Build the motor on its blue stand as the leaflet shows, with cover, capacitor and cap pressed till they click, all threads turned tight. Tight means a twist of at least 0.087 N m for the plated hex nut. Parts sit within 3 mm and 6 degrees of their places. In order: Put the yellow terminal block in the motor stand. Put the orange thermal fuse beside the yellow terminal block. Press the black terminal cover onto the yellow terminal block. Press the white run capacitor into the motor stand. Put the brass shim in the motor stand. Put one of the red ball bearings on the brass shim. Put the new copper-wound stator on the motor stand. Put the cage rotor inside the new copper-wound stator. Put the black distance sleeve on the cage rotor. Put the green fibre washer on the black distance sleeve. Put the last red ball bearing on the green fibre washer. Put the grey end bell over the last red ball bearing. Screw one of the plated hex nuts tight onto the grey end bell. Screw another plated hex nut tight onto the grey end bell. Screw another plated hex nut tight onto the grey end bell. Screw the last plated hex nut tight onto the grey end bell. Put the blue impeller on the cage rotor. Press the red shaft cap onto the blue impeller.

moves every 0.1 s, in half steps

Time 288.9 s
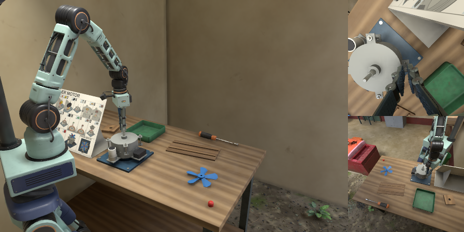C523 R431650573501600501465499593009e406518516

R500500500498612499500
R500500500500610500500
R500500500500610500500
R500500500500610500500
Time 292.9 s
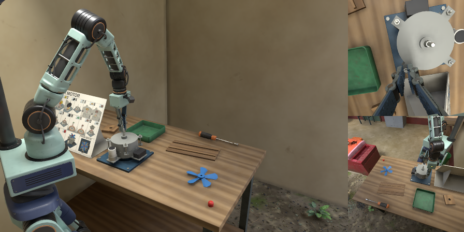C523 R431650573501600500456500410009e422523507

R502500501500500500497
hold
hold
R502500501500546500500
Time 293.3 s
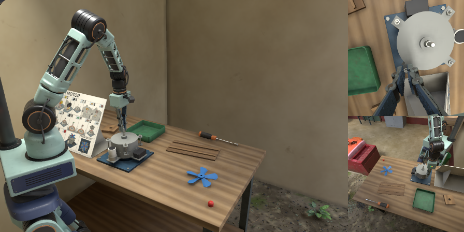C523 R431650573501600500453500412009e422523507

R502500501500594500500
R502500501500612500500
R502500501501612498500
R502500501501612498500
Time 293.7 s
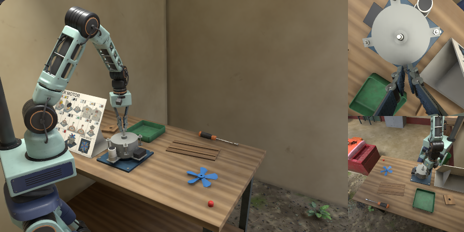C523 R431650573500600500403501475009e416520511

R502500501500610500500
R502500501500610500500
R502500501498612499500
R502500501498610499500
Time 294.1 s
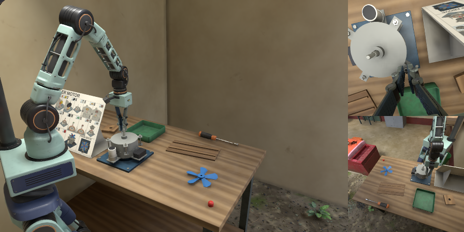C523 R431650573500600500416500555009e409519514

R502500501501610498500
R502500501501612498500
R502500501500610497500
R502500501498610499500
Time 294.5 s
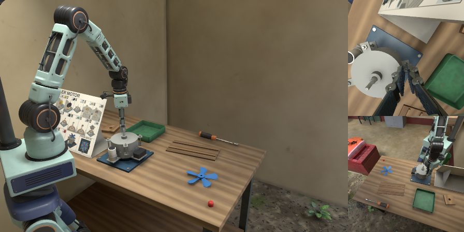C523 R431650573500600500475500597009e404518517

R502500501500610500500
R502500501501612498500e481498509
R502500501500610497500
R502500501500608500500
